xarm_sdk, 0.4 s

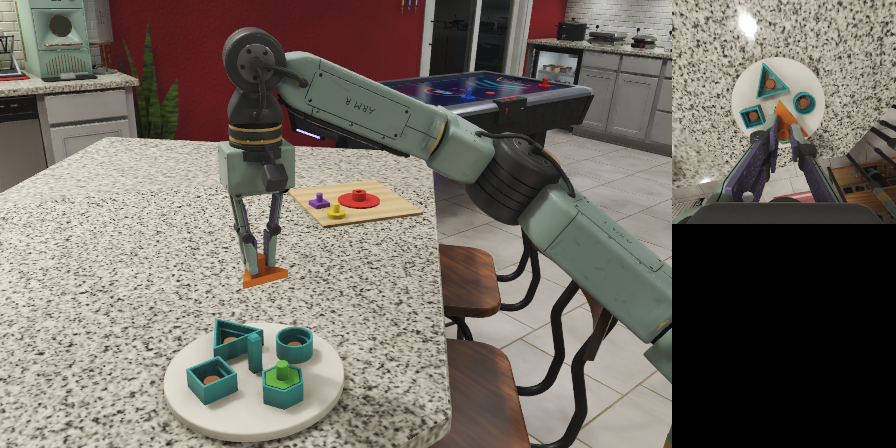R 668 -379 185, 0 0 -100, -100 -5 0, 14. Base. Camera 822 294 514, -33 -86 -38, -94 35 2
arm.set_servo_cartesian([668.3, -379.2, 184.5, 180.0, 0.2, -87.1])
arm.set_gripper_position(98)
base.move(0.0, 0.0, 0.0)

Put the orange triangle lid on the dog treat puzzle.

arm.set_servo_cartesian([668.2, -379.0, 184.7, 180.0, 0.1, -87.1])
arm.set_gripper_position(64)
base.move(16.8, 9.9, -0.7)
